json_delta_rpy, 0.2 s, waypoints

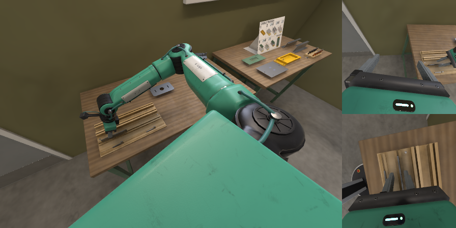R 542 23 68, 7 35 -93, 98 -19 0, 28. L 556 357 298, 72 -28 -63, -40 -92 -5, 110. Base. Head -41 54. Camera 111 -46 630, 45 -39 -81, -65 -76 0

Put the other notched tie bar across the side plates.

{"right": {"position": {"x": -0.3, "y": -0.7, "z": -2.9}, "rotation": {"roll": 0.2, "pitch": -0.1, "yaw": -1.0}}, "left": {"position": {"x": -0.1, "y": -0.6, "z": 0.4}, "rotation": {"roll": 0.0, "pitch": -0.1, "yaw": 0.0}}}
